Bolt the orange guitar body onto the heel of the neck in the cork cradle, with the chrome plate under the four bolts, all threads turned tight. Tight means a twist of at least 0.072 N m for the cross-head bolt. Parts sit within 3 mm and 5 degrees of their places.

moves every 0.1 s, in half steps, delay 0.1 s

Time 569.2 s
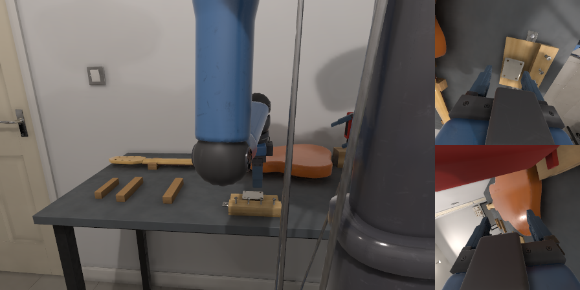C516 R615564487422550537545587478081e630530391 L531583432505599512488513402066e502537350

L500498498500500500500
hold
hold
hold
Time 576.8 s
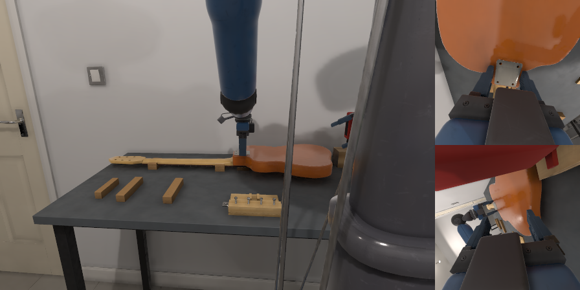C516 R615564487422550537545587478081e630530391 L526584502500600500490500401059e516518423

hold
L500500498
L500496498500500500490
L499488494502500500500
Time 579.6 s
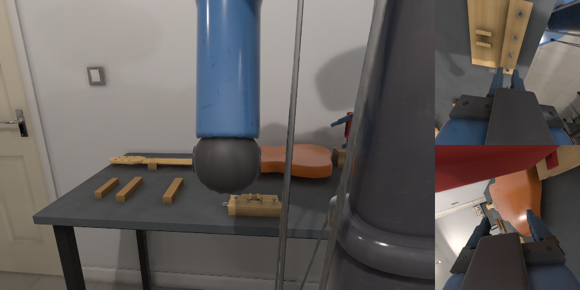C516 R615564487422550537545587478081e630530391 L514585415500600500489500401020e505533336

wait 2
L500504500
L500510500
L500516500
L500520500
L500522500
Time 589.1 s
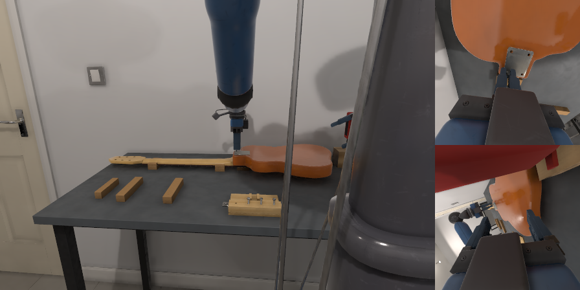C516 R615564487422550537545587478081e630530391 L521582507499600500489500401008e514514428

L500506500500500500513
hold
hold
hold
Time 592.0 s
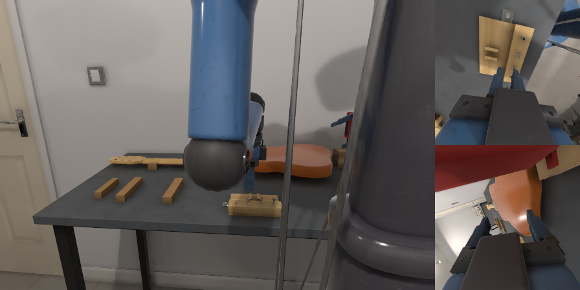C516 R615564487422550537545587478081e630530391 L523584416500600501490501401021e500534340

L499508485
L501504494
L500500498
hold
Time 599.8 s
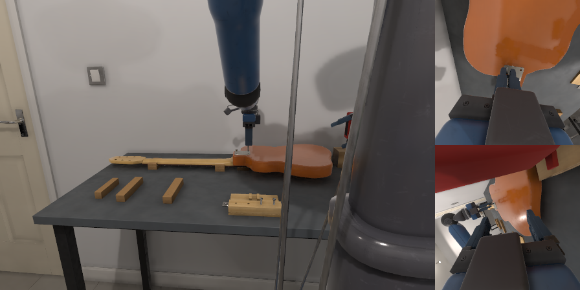C516 R615564487422550537545587478081e630530391 L533576506500600500489500401008e519514428

hold
hold
hold
L500502500
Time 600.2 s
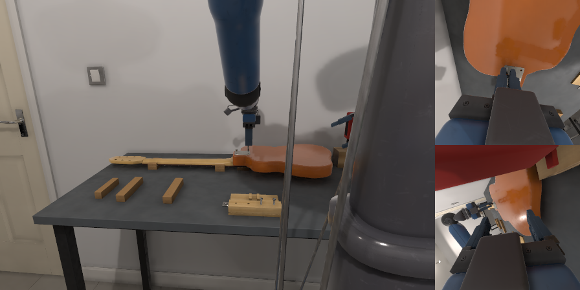C516 R615564486422550537545587478081e630530391 L533576506500600500489500401008e519514428

L500496500
L502486498
L502480498
L505482497
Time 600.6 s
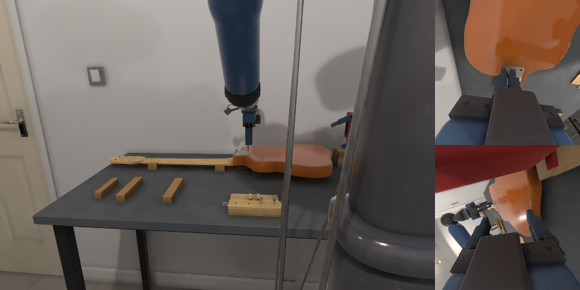C516 R615564487422550537545587478081e630530391 L533574506500600500489500401008e519514427

L507488497
L502496498
L498504502
L494510501
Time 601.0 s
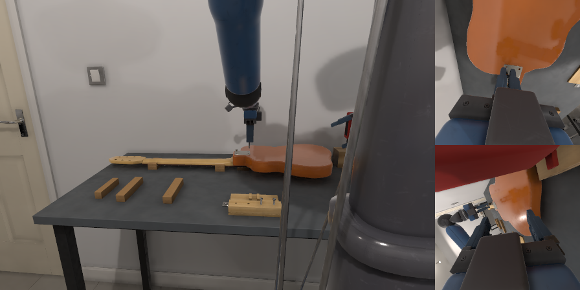C516 R615564487422550537545587478081e630530391 L534573506500600500489500401008e519514427

L494514499
L494516499
L496514499
L500508500
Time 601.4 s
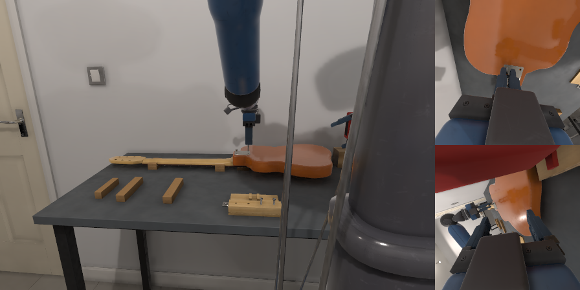C516 R615564487422550537545587478081e630530391 L533576506500600500489500401008e519514427

L500504498
L500502500
hold
hold
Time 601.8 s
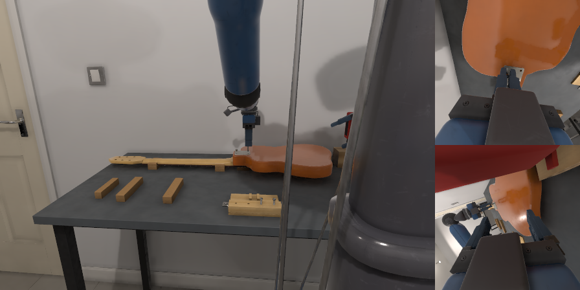C516 R615564487422550537545587478081e630530391 L533577506500600500489500401008e519514427

hold
L500504498
L500508498
L500514500
L500518500
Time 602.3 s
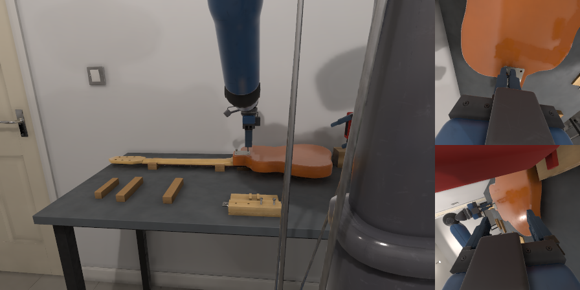C516 R615564487422550537545587478081e630530391 L533578506500600500489500401008e519514427

L500520500
L500518500
L500512500
L500506500500500502513
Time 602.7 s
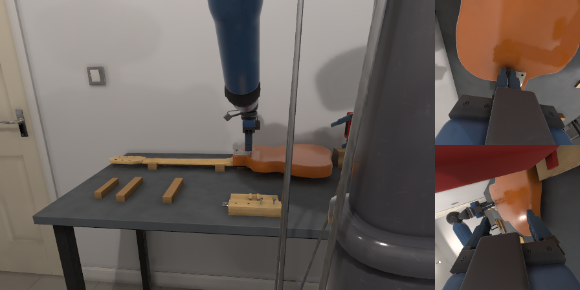C516 R615564487422550537545587478081e630530391 L533583506500600500489500401008e519514428

L500502500
hold
hold
hold
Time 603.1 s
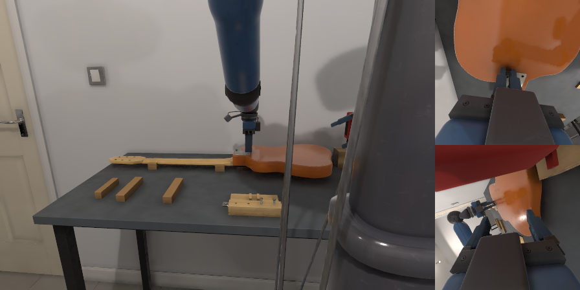C516 R615564487422550537545587478081e630530391 L533583506499600500489499401021e519513428

hold
hold
hold
L500496498
L499492496
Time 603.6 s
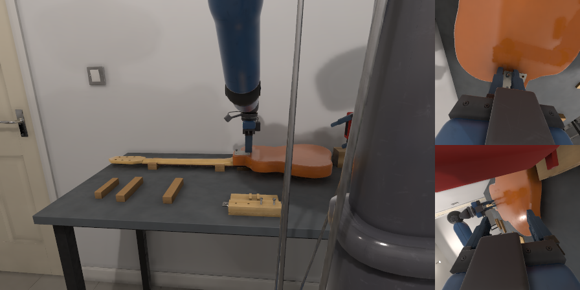C516 R615564487422550537545587478081e630530391 L533583506499600499489499401021e519513428

L498486489504500499500
L499482477509500498500
L501482457511500496500
L501484439515500497500
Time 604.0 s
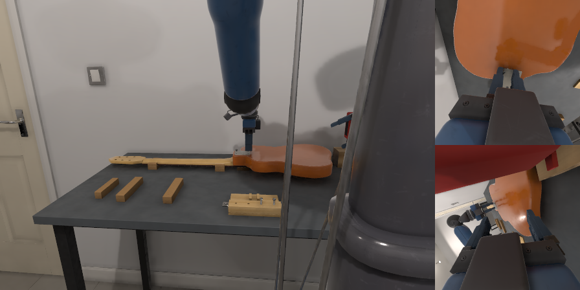C516 R615564487422550537545587478081e630530391 L533579501501600505489505401021e518521419

L501488422521500497500
L501492410526500495500
L501494404526500495500
L499494402523500497500
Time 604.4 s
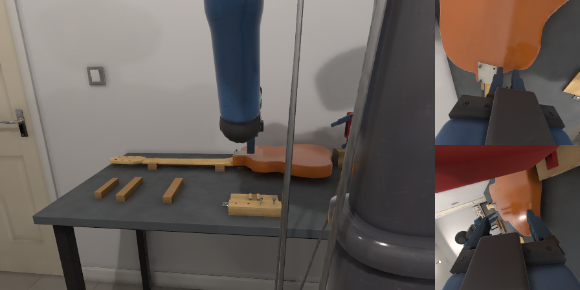C516 R615564487422550537545587478081e630530391 L533577482504597523489523403021e514534392

L500498400517500498500
L500502400
L500506398498500500500
L501510396489500502500
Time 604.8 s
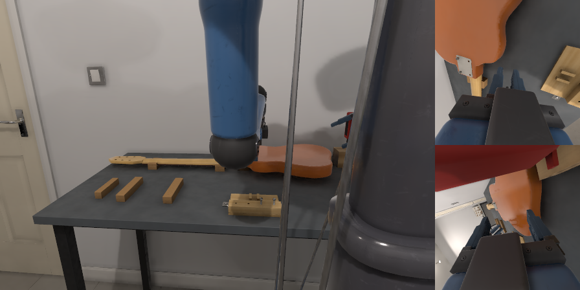C516 R615564487422550537545587478081e630530391 L533577460505595529490530405021e508538368

L499512393481500502500
L499514391477500503500
L499514391474500505500
L499514395474500505500
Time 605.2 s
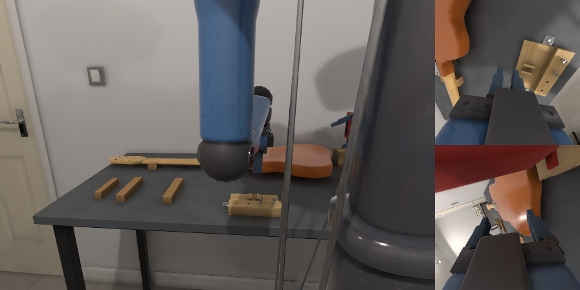C516 R615564487422550537545587478081e630530391 L532580436502599515489515402021e503537354

L499516403479500503500
L499516414483500502500
L499516430487500501500
L497514450492500500500
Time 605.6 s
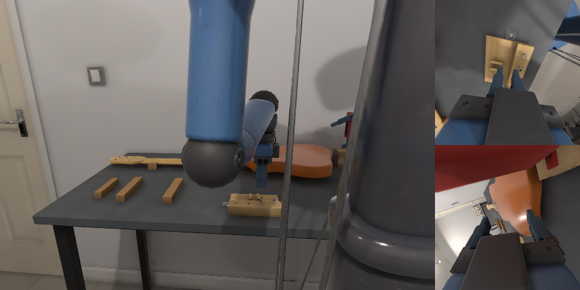C516 R615564487422550537545587478081e630530391 L532583418500600502489502401021e498535345

L499510469494500501500
L499508485
L499504494
hold
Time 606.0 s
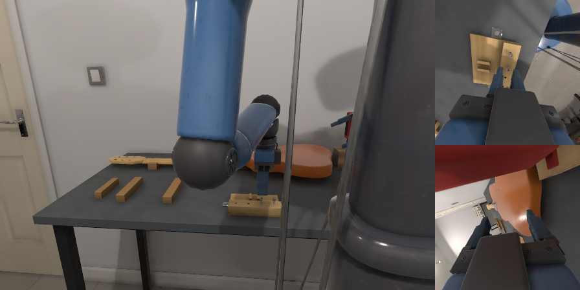C516 R615564487422550537545587478081e630530391 L531585413500600499489499401021e496534342

hold
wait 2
L500504500
L502510500
L502516500502500500500
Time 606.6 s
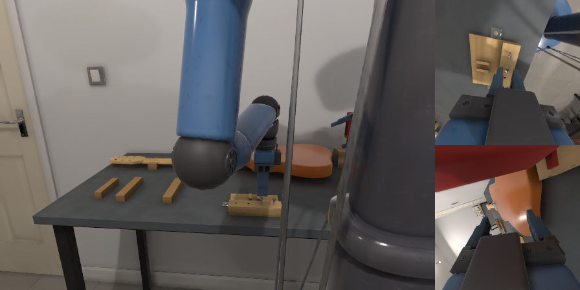C516 R615564487422550537545587478081e630530391 L532586413500600499489499401021e496534342

L500520500
L498522498
L500518498500500498500
L500512500
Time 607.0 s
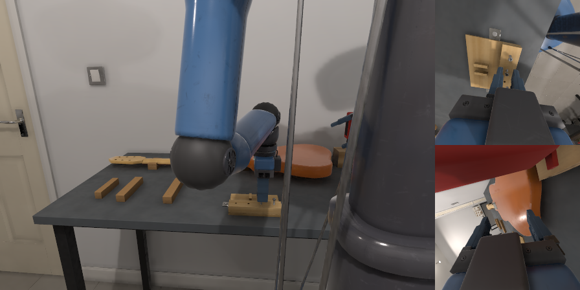C516 R615564487422550537545587478081e630530391 L532590413500600500489500401021e495534342

L500508500
hold
hold
L500498502500500500479
hold
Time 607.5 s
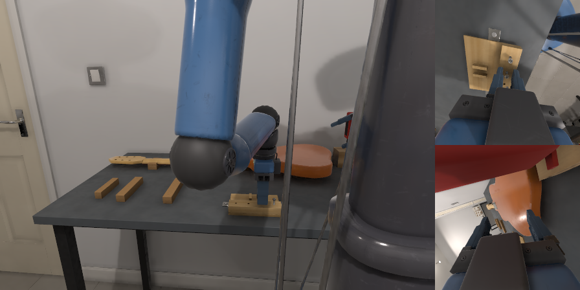C516 R615564487422550537545587478081e630530391 L532591413500600500489500401021e495534342

hold
L500500498
hold
hold
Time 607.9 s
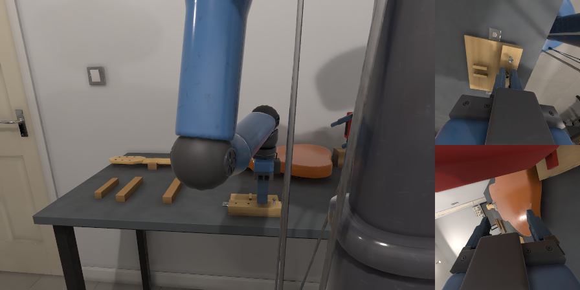C516 R615564487422550537545587478081e630530391 L532591413500600500489500401008e495534342

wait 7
L500498500
L500494500
L500486500
L500478500
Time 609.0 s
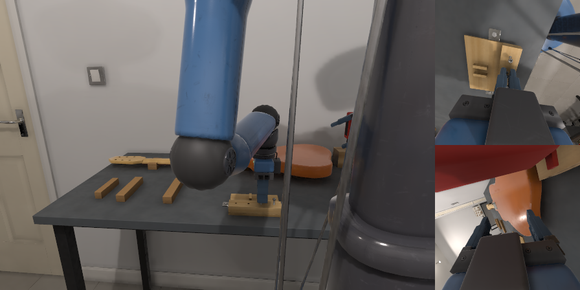C516 R615564487422550537545587478081e630530391 L532590413500600500489500401008e495534342

L500472500
L500468500
L500474500
L500484500
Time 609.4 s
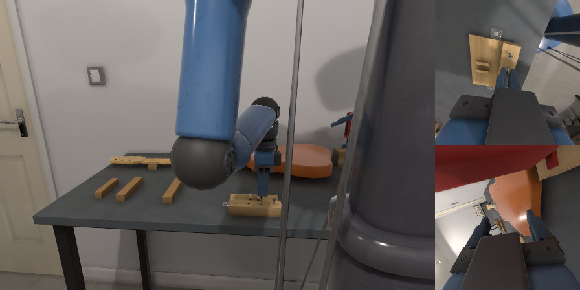C516 R615564487422550537545587478081e630530391 L532584413500600500489500401008e496534342

L500492500
hold
hold
L501494506
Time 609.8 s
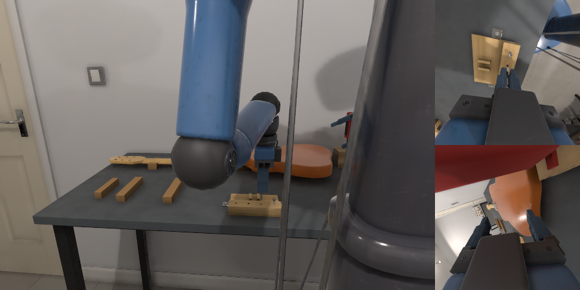C516 R615564487422550537545587478081e630530391 L532583413500600500489500401008e496534342

L501488515
L499480531504500501500
L500474547508500500500
L496472567513500499500
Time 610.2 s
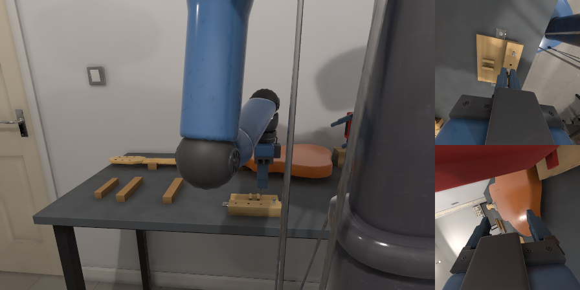C516 R615564487422550537545587478081e630530391 L532580418500600502489502401008e499536346

L492470584516500500500
L489472594523500499500
L486476599527500498500
L484480601527500498500
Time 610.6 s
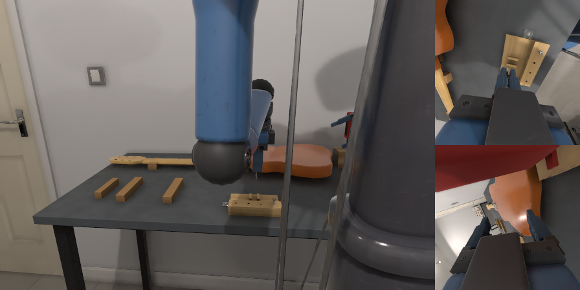C516 R615564487422550537545587478081e630530391 L530574437502599516489516402008e504538356

L484480601525500497500
L484484599516500500500
L485488597
L487492595496500501500
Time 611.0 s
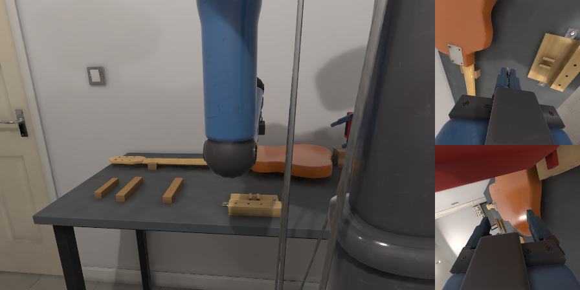C516 R615564487422550537545587478081e630530391 L527570459503595530489530405008e509538370

L488494592485500501500
L488494592479500502500
L488496590477498503500
L490498584477500503500
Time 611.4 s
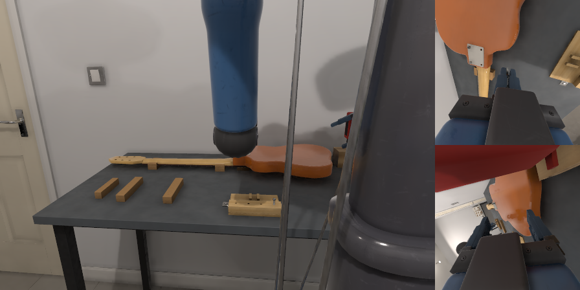C516 R615564487422550537545587478081e630530391 L524569479502598518489518402008e512533396

L489498577479500502500
L490502565484500500500
L492506547487500501500
L494508529491500502500
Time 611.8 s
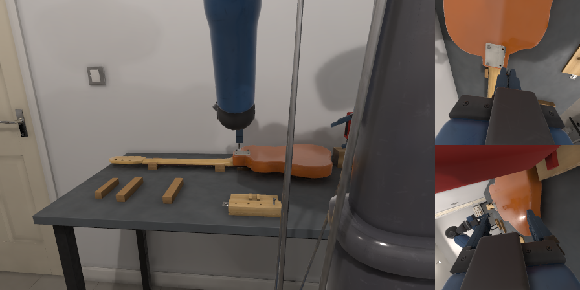C516 R615564487422550537545587478081e630530391 L522570495501600503489503401008e513523416

L495508513
L497508503
L498506500
hold
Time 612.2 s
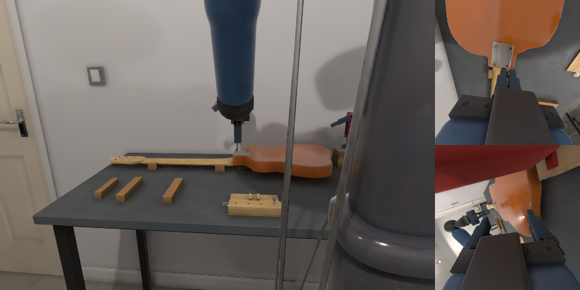C516 R615564487422550537545587478081e630530391 L521571498500600500489500401008e513522419

hold
hold
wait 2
L498502500
L498508500
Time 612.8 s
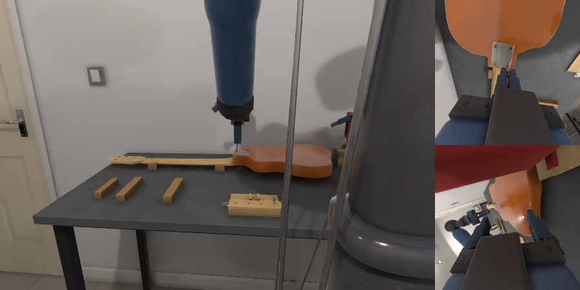C516 R615564487422550537545587478081e630530391 L521572498500600500489500401008e513522419

L498514500
L496516501
L496516501
L498514500
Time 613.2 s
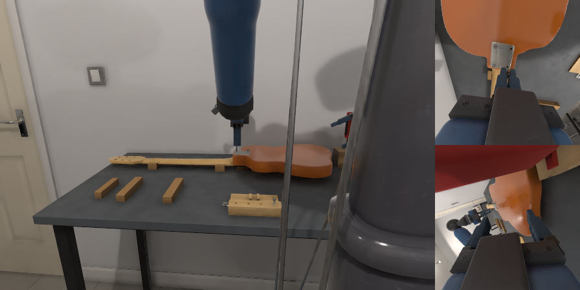C516 R615564487422550537545587478081e630530391 L520575498500600500489500401008e513522419

L500510498
L500506498
hold
L500500500
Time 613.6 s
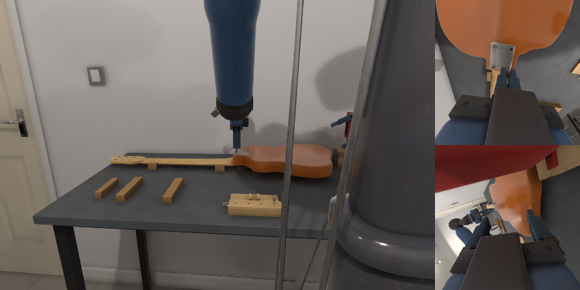C516 R615564487422550537545587478081e630530391 L520577498500600500489500401008e513522418

hold
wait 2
L500502500
L500508500
L500514500
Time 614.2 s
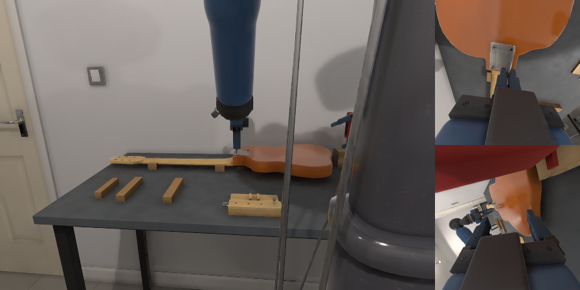C516 R615564487422550537545587478081e630530391 L520578498500600500489500401008e513522419

L500520498
L500520498
L500518500
L500512500
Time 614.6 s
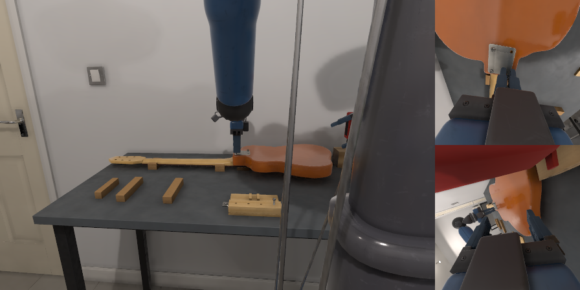C516 R615564487422550537545587478081e630530391 L520582498500600500489500401008e513522419

L500506500500498500513
hold
hold
hold
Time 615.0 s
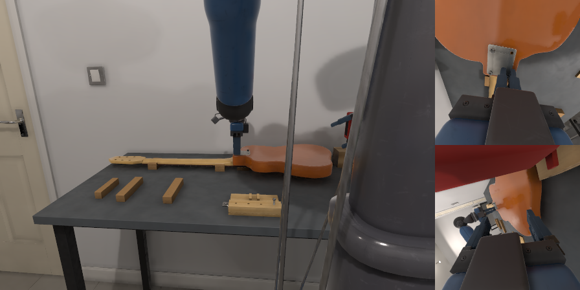C516 R615564487422550537545587478081e630530391 L520583498500600500490500401018e513522419

L500500500
hold
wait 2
L500496500
L500492498
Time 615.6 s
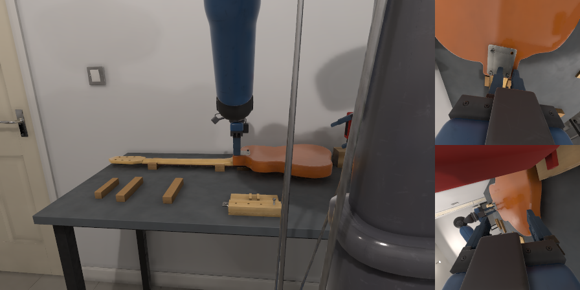C516 R615564487422550537545587478081e630530391 L520583498500600500490500401021e513522419

L503486488502500498500
L505482477506502499500
L511482461513500499500
L514482446517500498500
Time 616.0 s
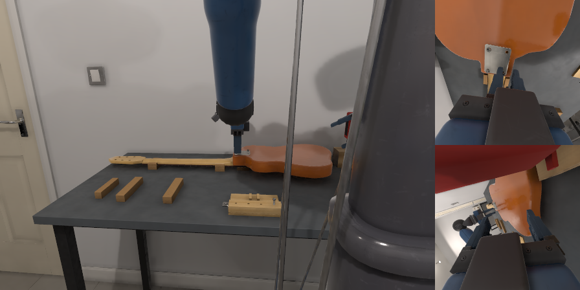C516 R615564487422550537545587478081e630530391 L521579494501600505489505401021e513527411

L518486428521500498500
L522492417525500499500
L524496409525500497500
L524496409523500497500
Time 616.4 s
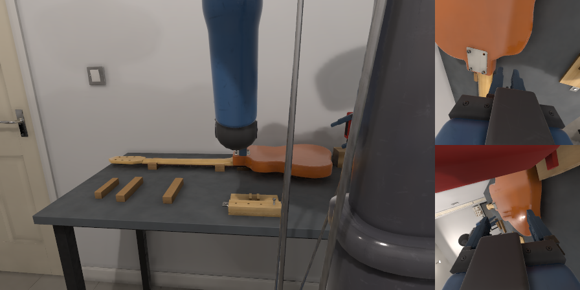C516 R615564487422550537545587478081e630530391 L526577476502597523490523403021e511536386

L524498409517500498500
L525502407508500500500
L525506403498500500500
L525508403490500500500
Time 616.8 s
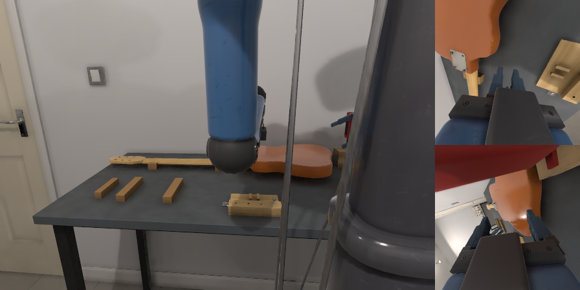C516 R615564487422550537545587478081e630530391 L531577456503595530490530405021e507538363

L526512401481500502500
L526514399475500503500
L526514399473500500500
L526514401475500501500
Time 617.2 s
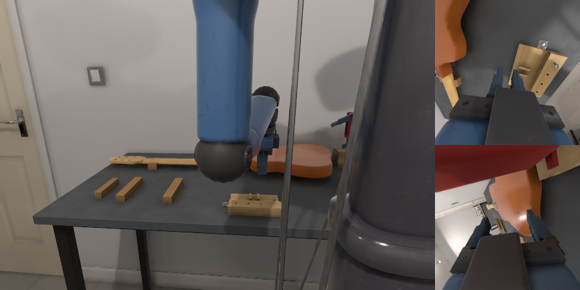C516 R615564487422550537545587478081e630530391 L537580434501599515490515402021e502537354

L522516409477502501500
L516516418481500502500
L510516435487500501500
L506514452492500500500
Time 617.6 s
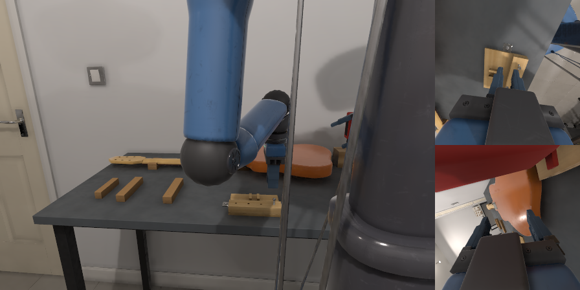C516 R615564487422550537545587478081e630530391 L540583416500600502489502401021e496536349

L502510472
L499508485
hold
hold
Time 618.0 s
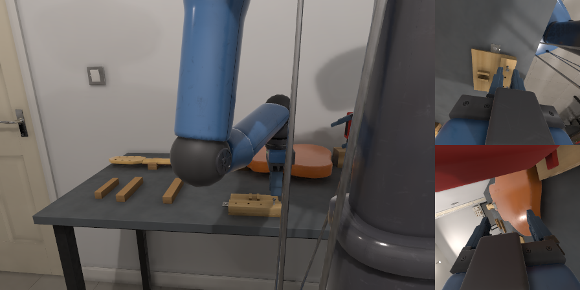C516 R615564487422550537545587478081e630530391 L540585412500600500490500401021e494535347

hold
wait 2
L500504498
L500508498
L500516500498500500500
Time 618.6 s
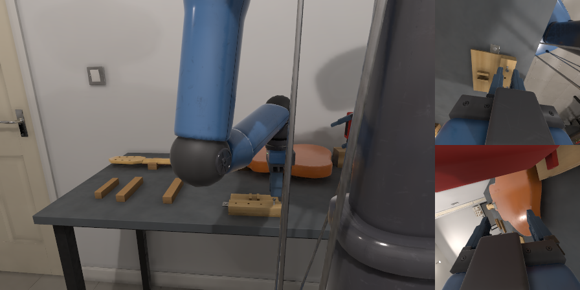C516 R615564487422550537545587478081e630530391 L540586412500600500490500401021e494535347

L500522500
L500520500
L500518500
L500512500
